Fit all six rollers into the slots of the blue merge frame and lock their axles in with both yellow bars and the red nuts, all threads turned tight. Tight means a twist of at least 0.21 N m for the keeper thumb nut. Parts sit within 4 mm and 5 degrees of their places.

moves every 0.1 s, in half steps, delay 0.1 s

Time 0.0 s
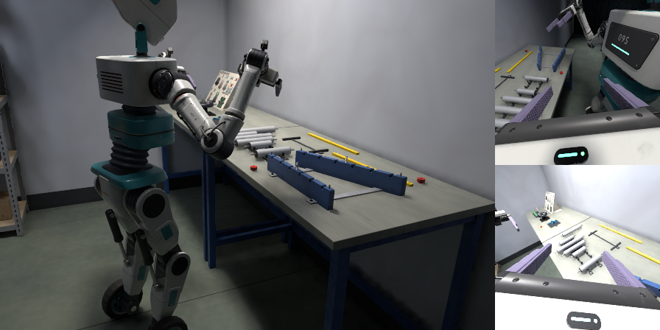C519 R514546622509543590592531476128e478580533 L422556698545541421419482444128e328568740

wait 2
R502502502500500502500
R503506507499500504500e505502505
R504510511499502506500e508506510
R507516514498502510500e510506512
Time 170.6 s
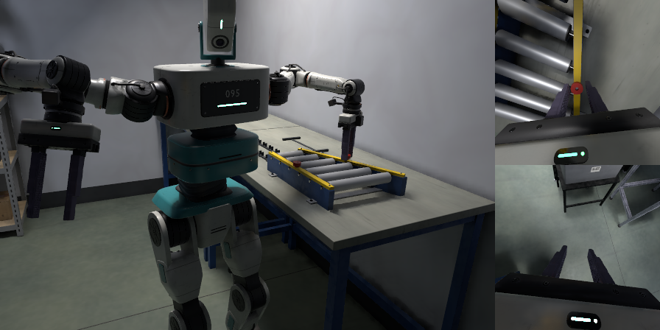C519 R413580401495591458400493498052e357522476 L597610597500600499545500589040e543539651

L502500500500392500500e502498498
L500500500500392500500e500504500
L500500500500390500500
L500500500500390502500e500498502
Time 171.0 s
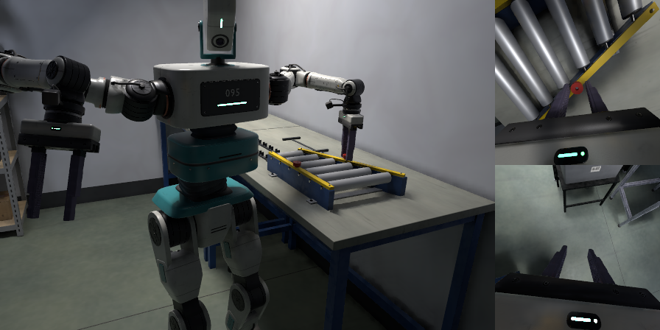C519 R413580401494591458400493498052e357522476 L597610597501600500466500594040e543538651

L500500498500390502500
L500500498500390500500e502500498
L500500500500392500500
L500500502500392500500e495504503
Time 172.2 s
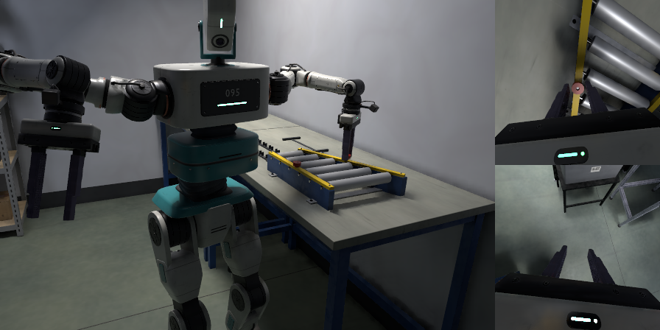C519 R413580401494591458400493498052e357522476 L597610597500600500470500405040e544538650

L500500500500390500500e498502502
L500500500500390500500
L500500500500390500500e498498502
L500500500500392500500
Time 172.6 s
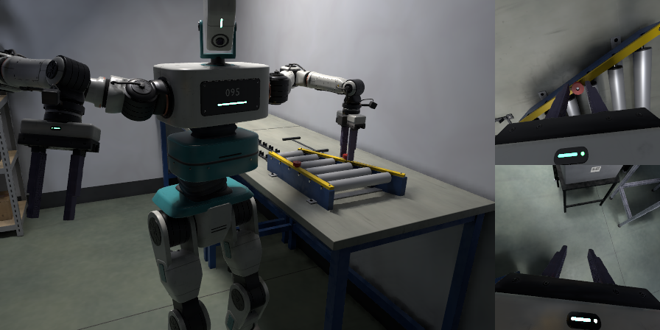C519 R413580401495591458400493498052e357522476 L597610597500600499542499409040e544538651

L500500500500392500500e500500500
L500500500500390500500
L500500500500390500500e500500500
L500500500500390502500
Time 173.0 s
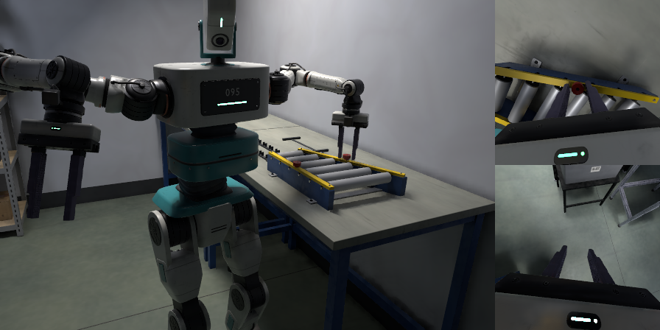C519 R413580401494591458400493498052e357522476 L597610597501600500595499469040e543537651

L500500498500390502500e504500499
L500500498500416500500
L500500500500460500500
hold
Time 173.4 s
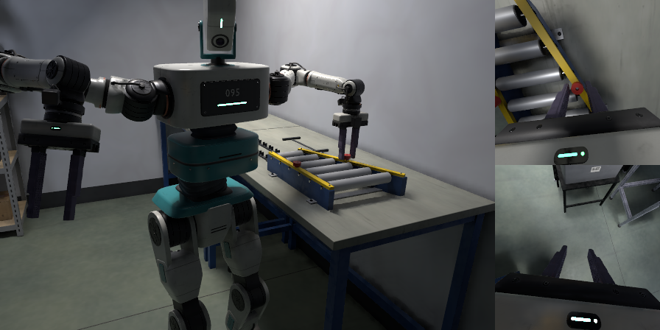C519 R413580401494591458400493498052e357522476 L597610597500600500590500543040e544537650

hold
L500500500500500500478
hold
hold
hold
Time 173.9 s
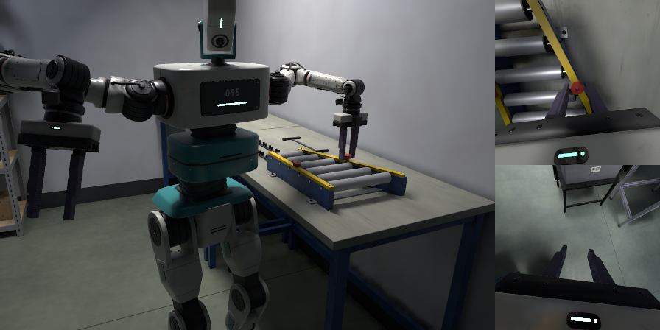C519 R413580401495591458400493498052e357522476 L597610597500600500588500548032e544537650

hold
hold
L502500500500526500500
L502500500500570500500e500506502
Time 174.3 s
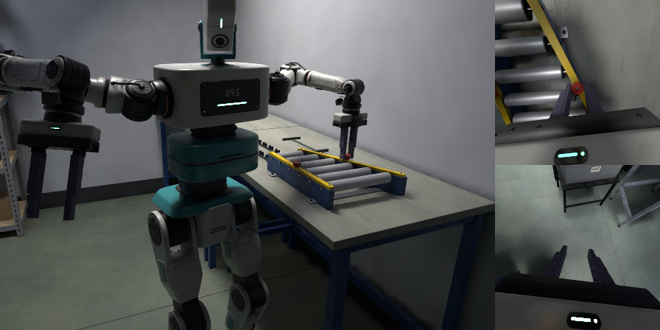C519 R412580401495591458400493498052e357522476 L597610597500600500589500545029e544537650

L502500500500600500500
L500500500500608500500e502502498
L500500500500610498500
L500500500500610498500e498502500
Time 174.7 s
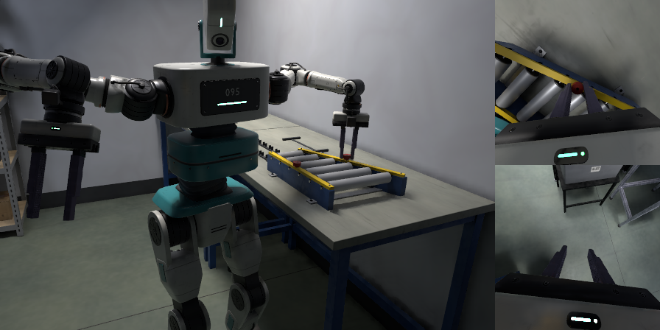C519 R413580401494591458400493498052e357522476 L597610597500600500593500464029e544537650

L500500500500610500500
L500500500500610500500e497508504
L500500500500610498500
L500500500500610500500e500502500
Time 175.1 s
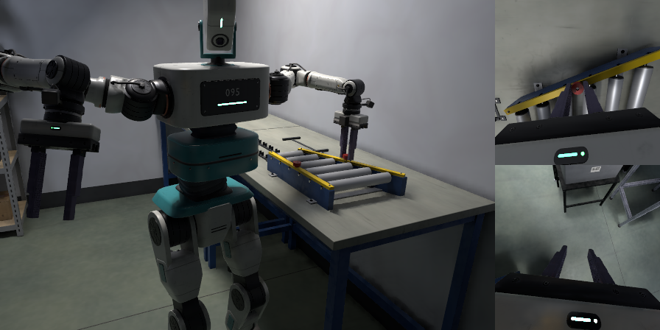C519 R413579401494591458400493498052e357521476 L597610597500600500536500407029e544538650

L500500502500610500500
L500500502500610500500e495506503
L500500502500608500500
L500500502500608500500
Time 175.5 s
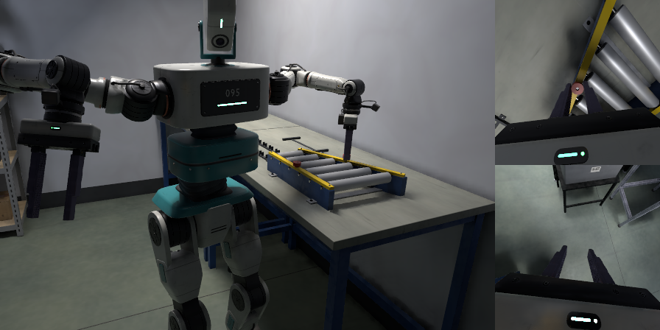C519 R413579401495591458400493498052e357522476 L597610597500600500455500410029e544538650

L500500502500610500500e495502503
L500500502500610500500
L500500502500610500500e495504503
L500500502500610500500
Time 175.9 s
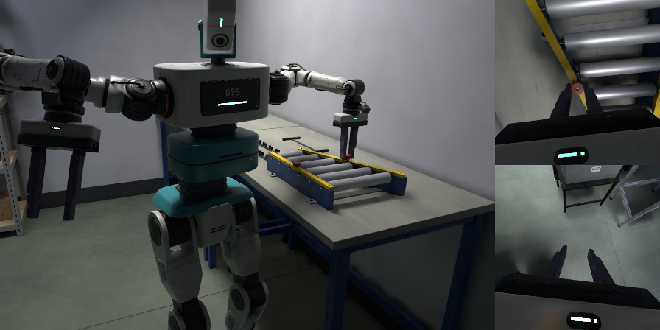C519 R413580401494591458400493498052e357522476 L597610597500600500404500473029e544538650

L500500502500610500500e495504503
L502500502500610500500
L502500502500610500500e500502500
L502500502500610500500
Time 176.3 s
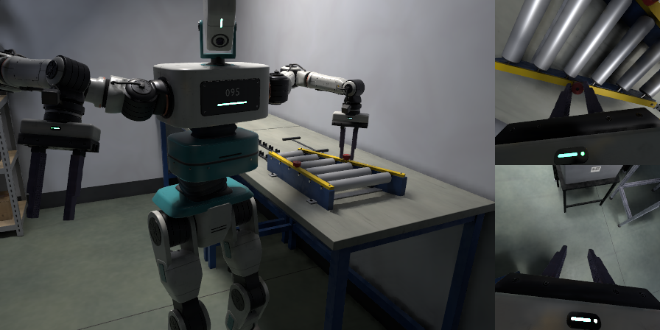C519 R412580401494591458400493498052e357522476 L597610597500600500415500553029e544538650

L502500502500608500500e498500502
L502500502500608500500
L502500502500610500500e500504500
L502500502500610500500
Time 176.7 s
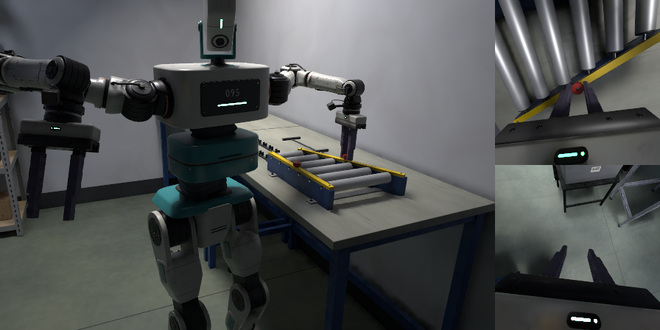C519 R412580401495591458400493498052e357522476 L597610597500600500472500596029e544538650

L502500502500610500500e500504500
L502500500498610500500
L502500500498584500500
L502500500500540500500
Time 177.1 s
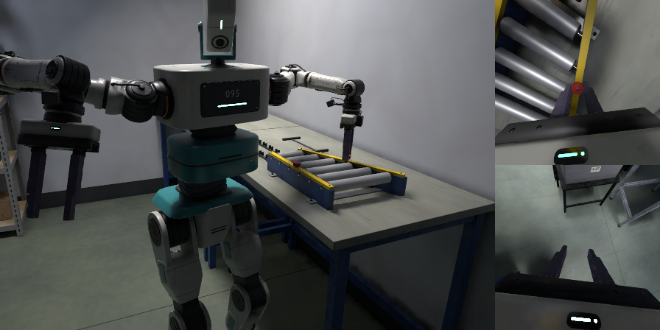C519 R412580401495591458400493498052e357523476 L597610597500600500550500586029e544539650

hold
hold
L502500500498500500511
hold
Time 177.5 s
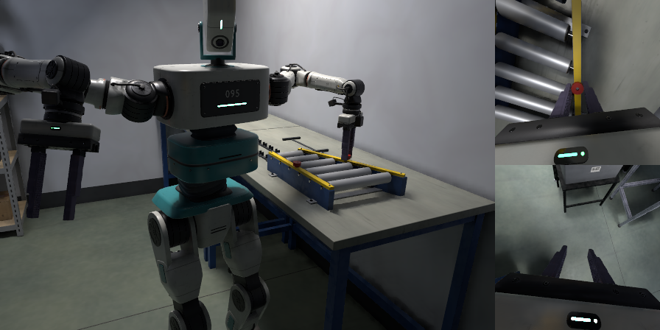C519 R412580401495591458400493498052e357523476 L597610597500600500559500581029e544538650

hold
hold
hold
hold
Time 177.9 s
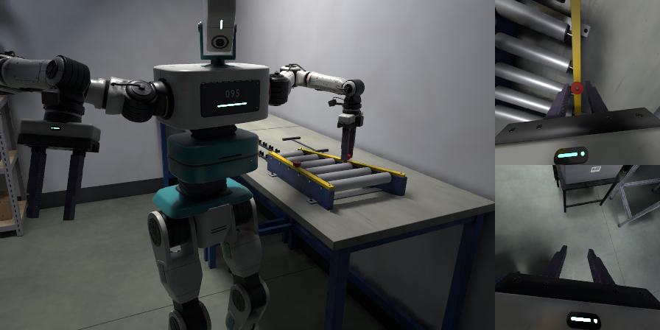C519 R413580401494591458400493498052e357523476 L597610597500600499559500581040e544538650

L498500500500492500500
L498500500500454500500e500506500
L500500500500412500500
L502502500500394500500e502500498
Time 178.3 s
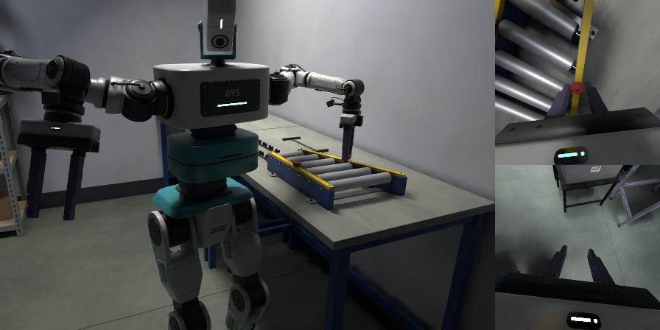C519 R413580401495591458400493498052e357522476 L597610597500600499538500593040e544539651

L500500500500390500500
L500498500500390500500e502502498
L500500500500390502500
L500502500500390502500e502502500
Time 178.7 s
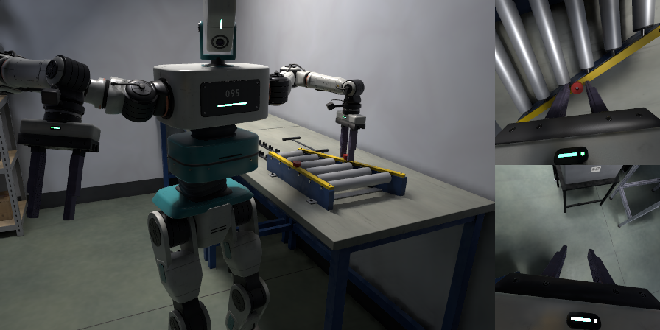C519 R412579401495591458400493498052e357522476 L597610597500600500457500590040e544538650

L500500500500390500500
L500500500500392500500e498502502
L500500500500392500500
L500500500500390500500e498502502
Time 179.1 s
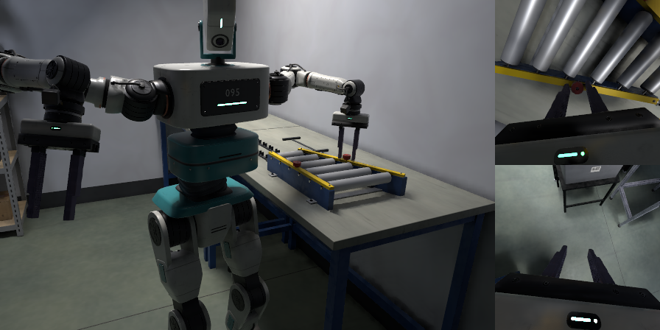C519 R412580401495591458400493498052e357522476 L597610597500600500402500519040e544538650

L500500500500390500500
L500500500500390500500e498502502
L500500500500390500500
L500500500500390500500e495500503
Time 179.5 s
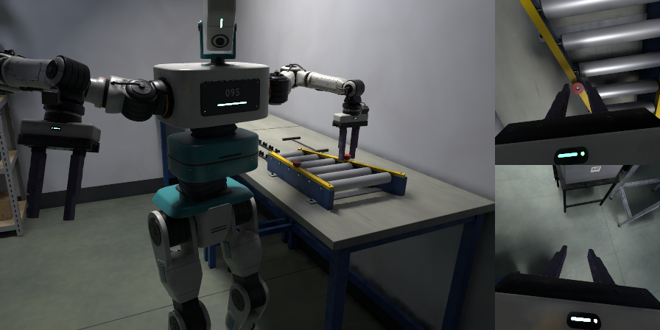C519 R413580401494591458400493498052e357522476 L597610597500600500420500440040e544538650

L500500500500390500500
L500500500500392500500e498502502
L500500500500392500500
L500500500500390500500e498500502
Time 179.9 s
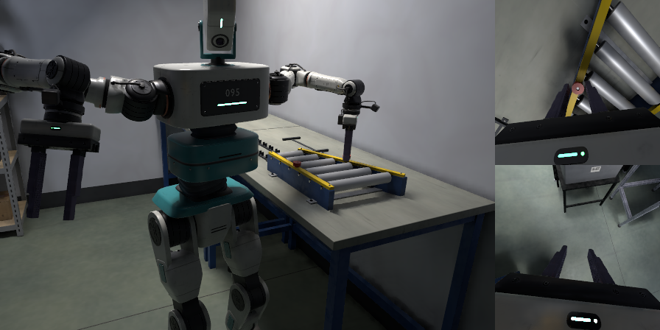C519 R413580401494591458400493498052e357522476 L597610597500600500490500400040e544538650

L500500500500390500500
L500500500500390500500e498500502
L500500500500390500500
L500500498500390500500e502498498
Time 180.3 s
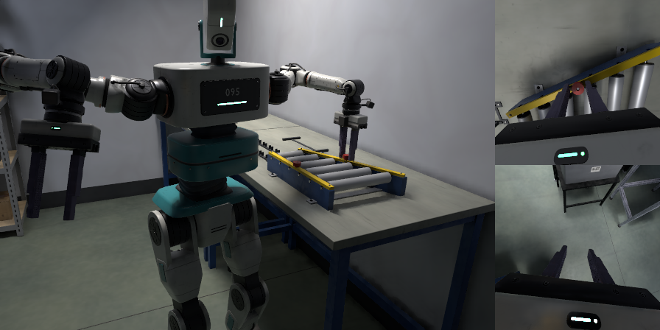C519 R413580401494591458400493498052e357521476 L597610598500600500567499426040e543537651

L500500498500392502500e502504500
L500498500500392502500
L500500502500390500500e500496498
L500500500500390500500
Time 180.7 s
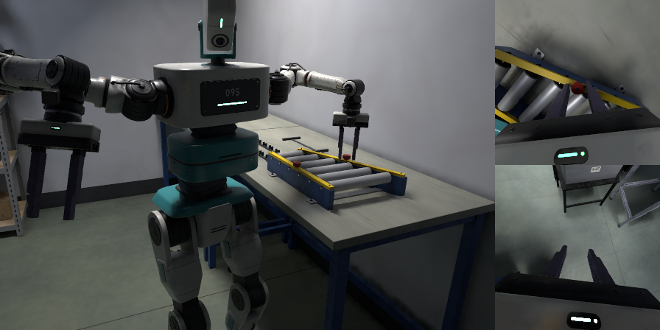C519 R413579401494591458400493498052e357522476 L597610597500600499599500489040e544537650

L500500500500398500500e502502498
L500500500500436500500
hold
hold
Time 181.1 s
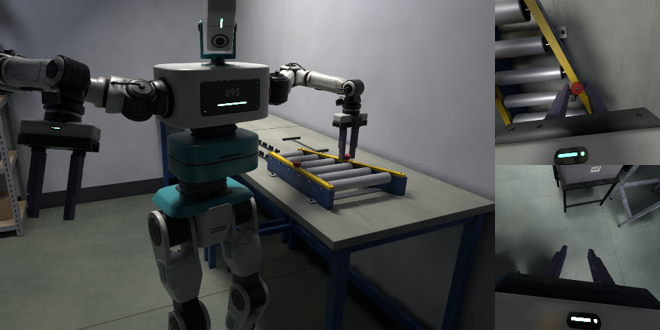C519 R413580401495591458400493498052e357522476 L597610597501600500588500547040e544537651

L500500500500500500478
hold
L500500500
hold
hold
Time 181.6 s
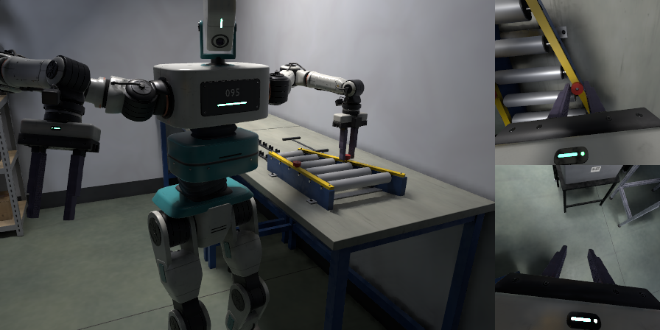C519 R413580401494591458400493498052e357522476 L597610597500600500588500547027e543537651

hold
L502500500500508500500
L502500500500546500500
L502500500500588500500e502500498
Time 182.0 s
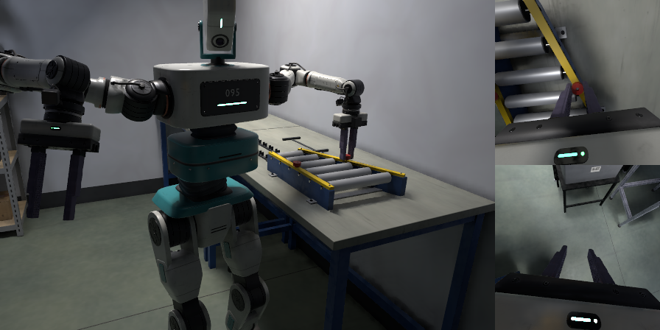C519 R412580401495591458400493498052e357522476 L597610597500600499594500534027e544537650

L500500500500606500500
L500500500500610500500e500508502
L500500500500610498500
L500500500500610498500e498502502
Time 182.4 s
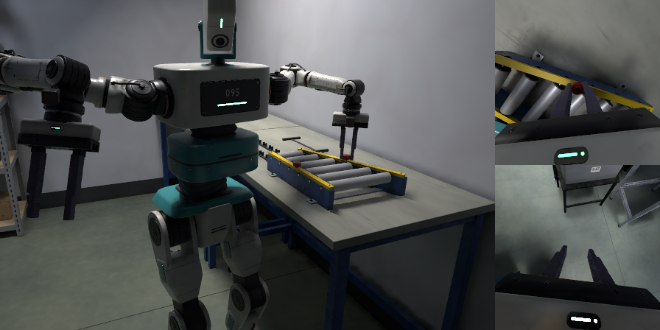C519 R413579401494591458400493498052e357522476 L597610597500600499593500464027e544538650

L500500500500610500500
L500500500500610500500e498502502
L500500500500610500500
L500500500500608500500e500502500
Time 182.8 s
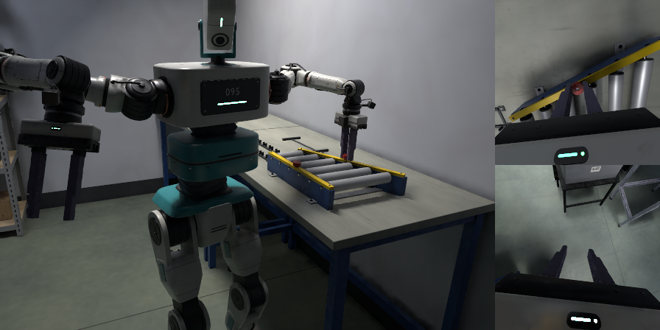C519 R413580401494591458400493498052e357521476 L597610597500600500526500403027e544537650

L500500502500608500500
L500500502500610500500e498504502
L500500502500610498500
L500500502500610498500e498502500
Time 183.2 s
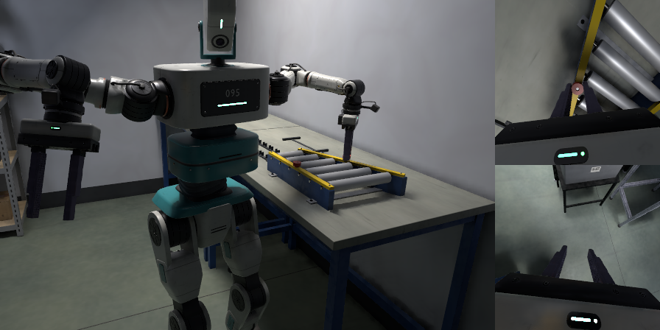C519 R413579401495591458400493498052e357522476 L597610597500600500455500411027e544538650

L500500502500610500500
L500500502500610500500e500504500
L500500502500610498500
L500500502500610498500e495504503
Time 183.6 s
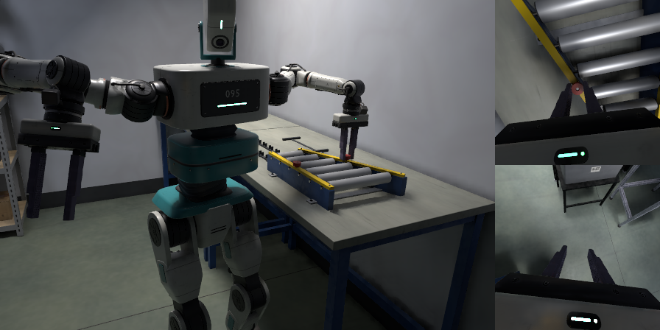C519 R413580401494591458400493498052e357523476 L597610597500600500401500484027e544538650

L502500502500610498500
L502500502500610498500e498500500
Re500508500 L502500502500608498500
L502500502500608498500e496506501
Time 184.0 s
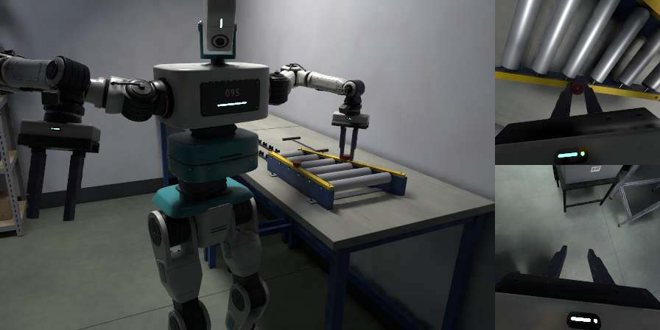C519 R413580401495591458400493498052e357523476 L597610597499600500421500562027e544538650

L502500502498610498500
L502500502498610498500e493506503
L502500502500610498500
L502500502500610500500e500502500
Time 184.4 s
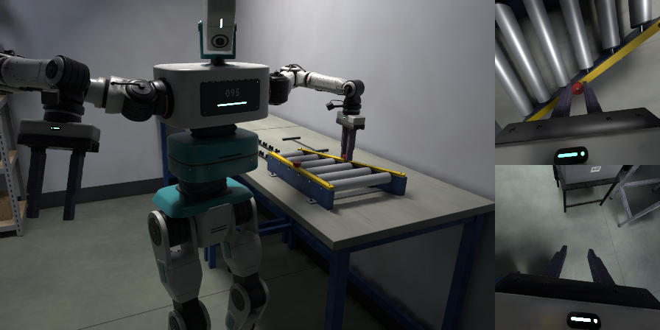C519 R412579401495591458400493498052e357521476 L597610597500600500493500600027e544538650

L502500500500610500500
L502500500500602500500e500504500
L502500500500564500500
hold
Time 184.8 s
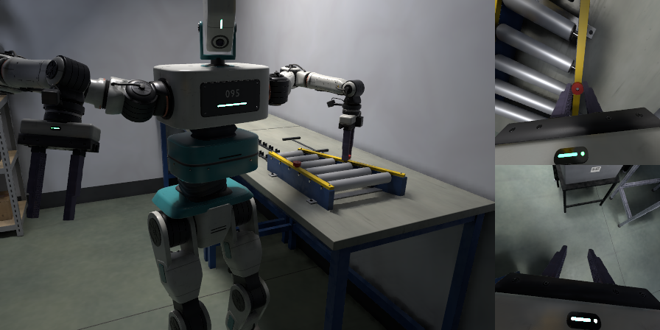C519 R412580401495591458400493498052e357522476 L597610597500600500555500583027e544539650

hold
L502500500
L502500500500500500513
hold
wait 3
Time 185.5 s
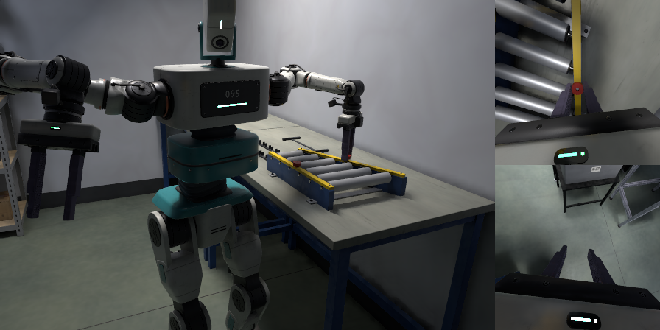C519 R412580401495591458400493498052e357523476 L597610597500600500559500581040e544539650

hold
L500500500500492500500
L500500500498456500500
L500500500498418500500e498498500
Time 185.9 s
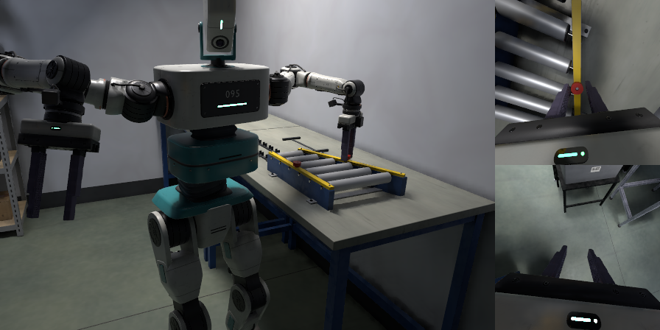C519 R413580401494591458400493498052e357523476 L597610597500600500553500585040e544538650

L498500500500400500500e500502500
L500500500500396500500
L500500500500396502500e500502502
L500500500500396502500
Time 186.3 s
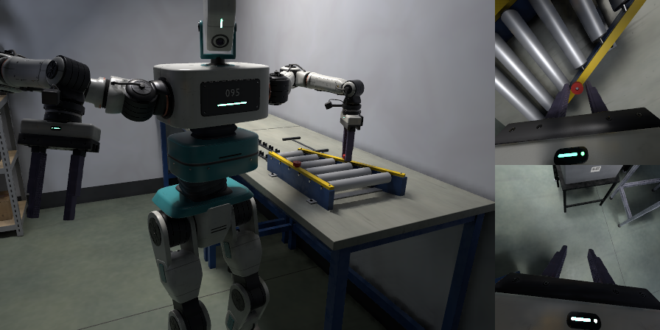C519 R413580401495591458400493498052e357522476 L597610598500600500481500598040e544538651

L500502500500396500500e498500502
L500500500500396500500
L498498500500396500500e498502502
L500500500500396500500
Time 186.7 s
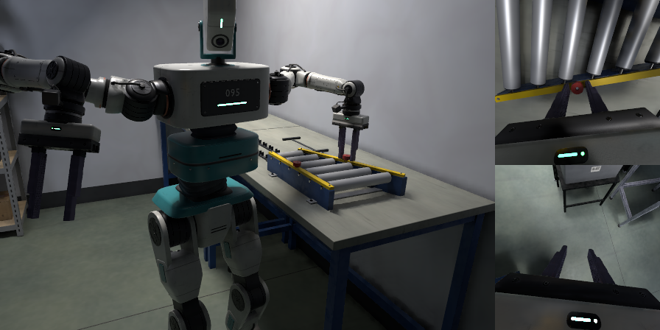C519 R412580401494591458400493498052e357522476 L597610597500600500417500556040e544538650

L500502500500396500500e502502498
L500500500500398500500
L500498498498398500500e498500500
L500500500498396500500
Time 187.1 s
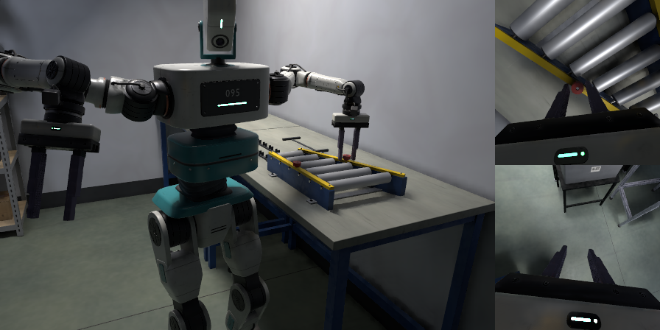C519 R413580401494591458400493498052e357522476 L597610597500600500400500491040e544538650

L500500500500396500500e502502498
L500500500500396500500
L500500500500396500500e502502498
L500500502500396500500
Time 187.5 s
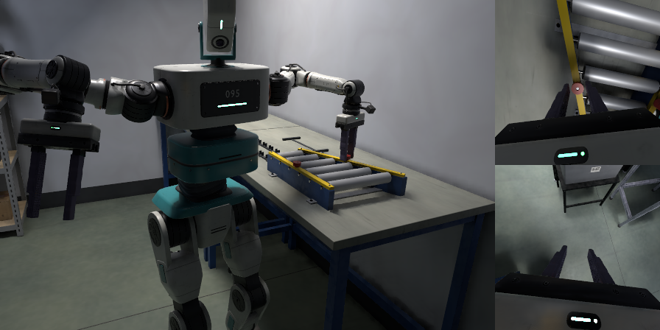C519 R413579401495591458400493498052e357523476 L597610597500600500445500417040e544538650

L500500500500396500500e502502498
L500500500500404500500
L500500500500440500500
L500500500
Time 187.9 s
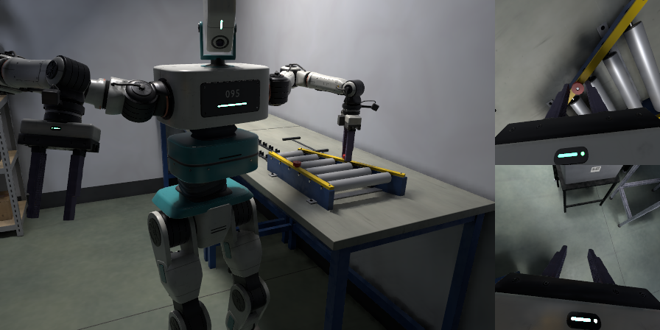C519 R413580401495591458400493498052e357523476 L597610597500600500508500400040e544538650

hold
L500500500500500500478
L500500500
hold
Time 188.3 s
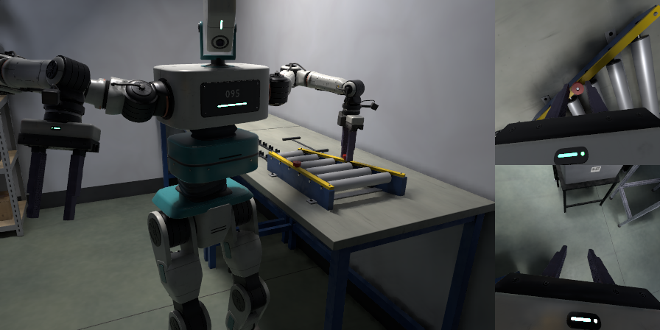C519 R413580401494591458400493498052e357523476 L597610597500600500518500402040e544537650

hold
hold
hold
L500500502500508500500
L500500502500546500500e500506500
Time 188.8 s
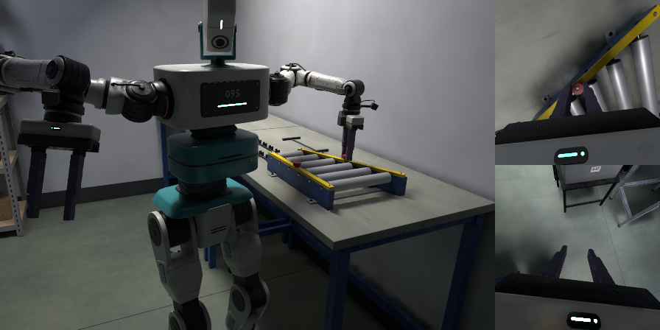C519 R412580401494591458400493498052e357523476 L597610597500600500518500402027e544537650

L500500502500586500500
L500500502500604500500e500502500
L500500502500608500500
L500500502500608500500e498504502
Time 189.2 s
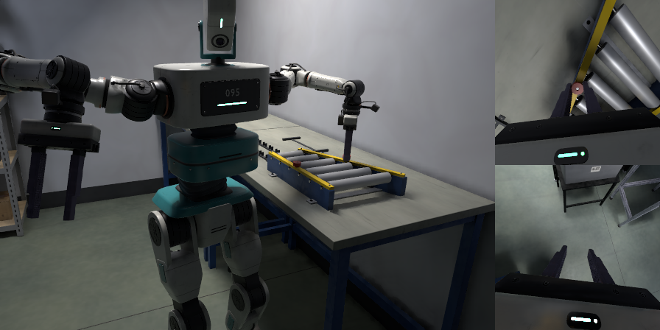C519 R413580401494591458400493498052e357522476 L597610597500600500455500411027e544538650

L500500502500608500500
L500500502500608500500e498502502
L500500502500602500500
L500500502500564500500
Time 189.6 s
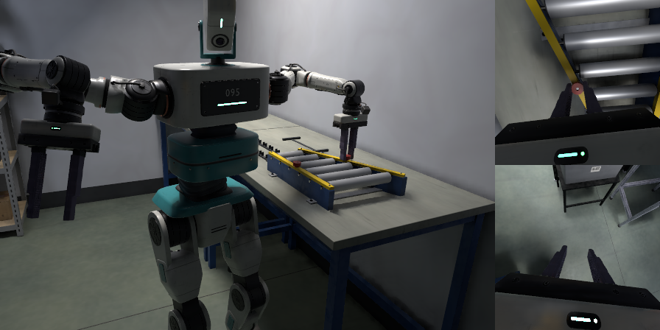C519 R413580401494591458400493498052e357522476 L597610597500600500404500471027e544538650

hold
hold
hold
L502500502500540500500e498504502
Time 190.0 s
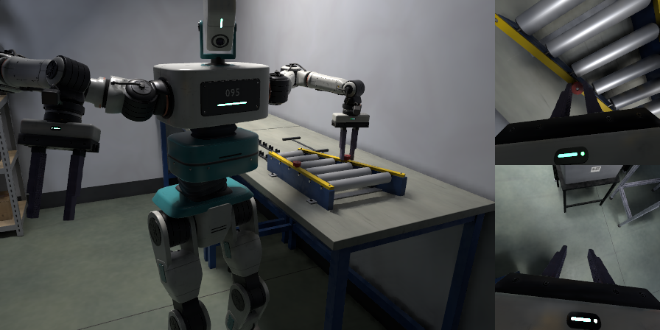C519 R413580401494591458400493498052e357522476 L597610597500600500401500490027e544538650

L502500502500580500500
L502500502500594498500e495506503
Re500496500 L502500502500594498500
L502500502498596500500
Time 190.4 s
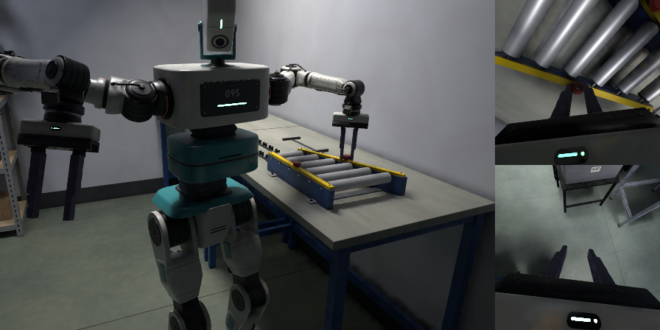C519 R413579401494591458400493498052e357521476 L597610597500600500410500544027e544539650

L502500502498592500500
L502500502500560498500
hold
hold
